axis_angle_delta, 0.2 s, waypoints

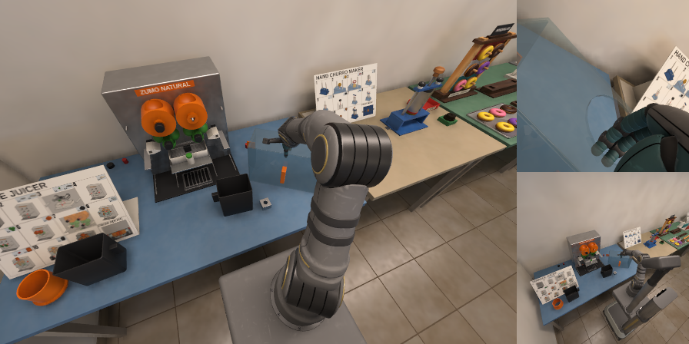R 506 -176 222, 0 -1 -100, 82 -58 0, 28, tips 13 21 104, 18 61 105, 3 61 105. Base. Camera 11 131 786, 60 -23 -77, -36 -93 0

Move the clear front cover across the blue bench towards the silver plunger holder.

position: 0.0 0.1 0.0; rotation: -0.18 -0.82 0.54 0.9; gripper: 4.1; thumb: 0.0 -0.9 0.0; index: 0.0 0.8 0.0; middle: 0.0 0.7 0.0
base: 0.0 0.0 0.0
